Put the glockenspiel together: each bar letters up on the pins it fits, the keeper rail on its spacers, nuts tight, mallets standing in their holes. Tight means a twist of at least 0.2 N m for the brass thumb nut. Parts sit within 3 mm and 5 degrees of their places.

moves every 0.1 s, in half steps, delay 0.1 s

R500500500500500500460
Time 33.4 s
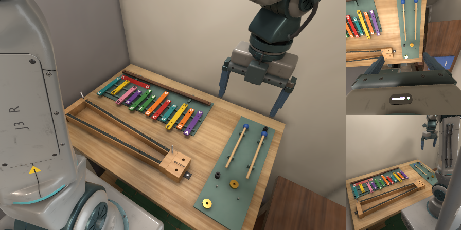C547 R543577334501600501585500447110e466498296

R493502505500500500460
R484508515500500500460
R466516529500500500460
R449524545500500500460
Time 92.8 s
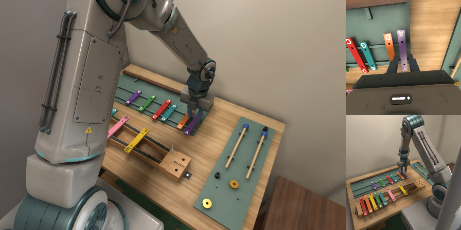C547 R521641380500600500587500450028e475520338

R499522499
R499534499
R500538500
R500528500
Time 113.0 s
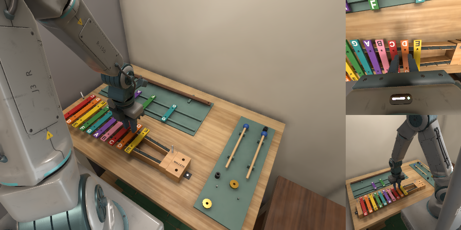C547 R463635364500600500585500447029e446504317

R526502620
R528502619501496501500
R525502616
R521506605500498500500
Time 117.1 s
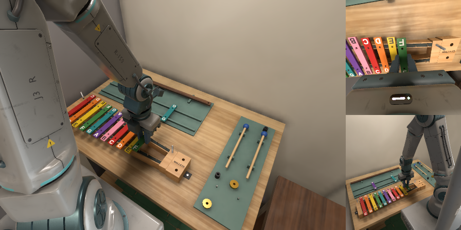C547 R476636349500600500585500447020e454501311

R500508500
R500504500
R500504500
hold
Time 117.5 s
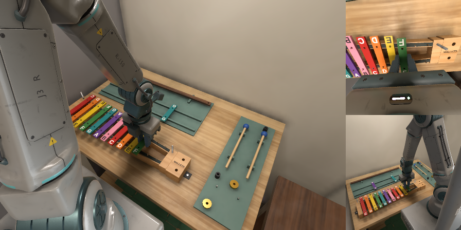C547 R476638348500600500585500447020e454502313

hold
hold
hold
R501504501501502499500
R501508501
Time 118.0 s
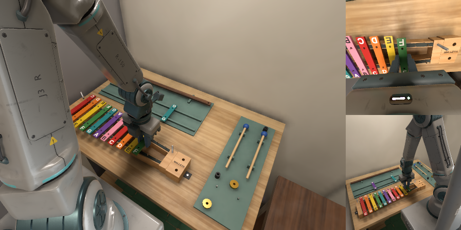C547 R476638349500600500585500447020e454502314

R500510500
R500510500
R500512500
R500512500
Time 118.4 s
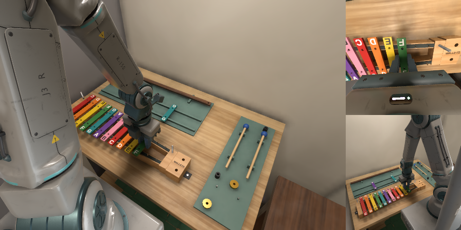C547 R476641349501600500584500446020e454503316

R501510499
R501506499
hold
hold
R500500500
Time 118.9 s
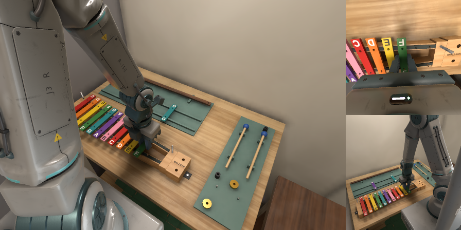C547 R476642349501600500584500446020e455504318

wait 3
R500500500500500500510
R500500500500500500504
hold
hold
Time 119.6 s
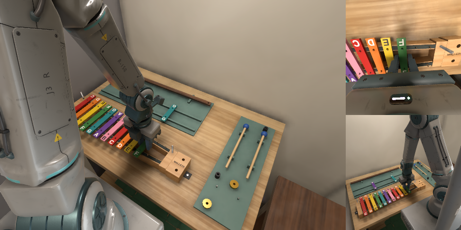C547 R476642349500600500584500446024e455504318

R500498500
R500488500
R502476504
R510462522
R521458546500500500505
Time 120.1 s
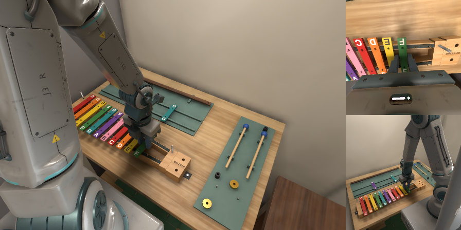C547 R477640349500600500584500446024e454503315

R535474575500498500500
R545492597
R550500609499496501500
R548502608
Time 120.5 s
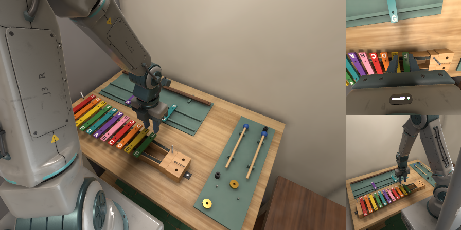C547 R483634364500600500585500447029e455505319

R548502602500496500500
R545504597
R537516576
R525528552503498500500
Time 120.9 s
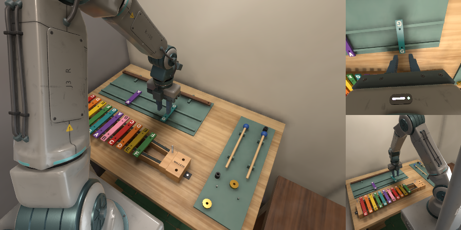C547 R493634386500600499586500449029e458514334

R511530526e506526532
R503524508
R500514500
R501506499
